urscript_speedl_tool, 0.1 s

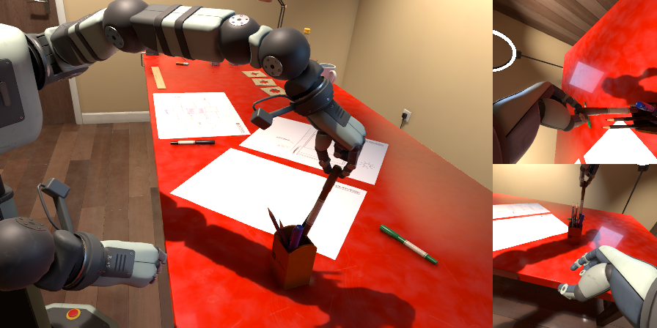R -126 407 400, -7 77 64, 100 5 5, 19, tips 13 17 104, 12 61 105, 6 36 62, -8 34 56. L 164 289 503, 12 96 25, -89 0 45, 3, tips 13 -29 105, 13 -51 106, 6 -37 55, -8 -35 49. Camera 525, 4 50 87, 100 -7 0

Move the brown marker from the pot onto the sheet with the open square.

speedl(in_tool([0.000, 0.000, 0.000, 0.00, 0.00, 0.00]), a=5) # right
rq_move(194) # right
set_thumb([0.000, 0.000, 0.000]) # right
set_index([0.000, 0.000, 0.000]) # right
set_middle([0.000, 0.000, 0.000]) # right
set_ring([0.000, 0.000, 0.000]) # right
speedl(in_tool([0.000, 0.000, 0.000, 0.00, 0.00, 0.00]), a=5) # left
rq_move(255) # left
set_thumb([0.000, 0.000, 0.000]) # left
set_index([0.000, 0.000, 0.000]) # left
set_middle([0.000, 0.000, 0.000]) # left
set_ring([0.000, 0.000, 0.000]) # left
